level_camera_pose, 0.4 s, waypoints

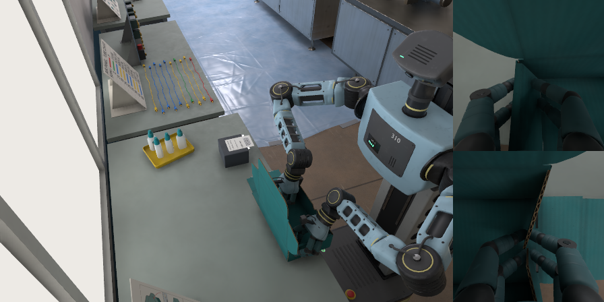R 146 1017 788, -26 96 -8, -31 -1 95, 0, tips 19 -8 128, 19 5 127, -19 8 128, -19 -5 127. L 176 1000 574, -59 74 -31, -32 13 94, 15, tips 19 11 127, 19 -20 130, -19 -18 129, -19 21 130. Base. Camera 1820, -4 68 73, 100 6 0
R536754447474596492469499595000t500500500i500500500m500500500r500500500 L544750394441574469468513594015t500500500i500500500m500500500r500500500 B500500500

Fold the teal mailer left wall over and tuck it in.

R536755447475596492469500595000t500524485i500467472m500465471r500533472 L544750393439575476468504595000t500496499i500525489m500521490r500474489
